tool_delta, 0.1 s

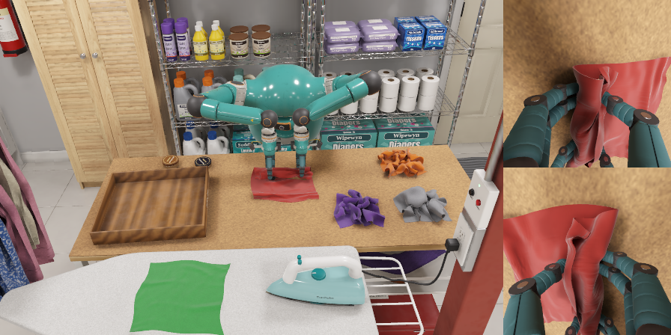R 17 1077 1468, -1 99 -13, 5 13 99, 42, tips 0 -36 146, 12 25 146, -12 21 148. L 146 1073 1462, 0 99 -15, -4 -15 -99, 27, tips 0 25 144, 12 -19 147, -12 -18 146. Base. Camera 1102, -3 58 81, 100 5 0

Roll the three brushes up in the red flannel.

R500500502500500500485t500507499i500498500m500493498 L500499505501500500485t500490498i500511497m500511496 B500500500
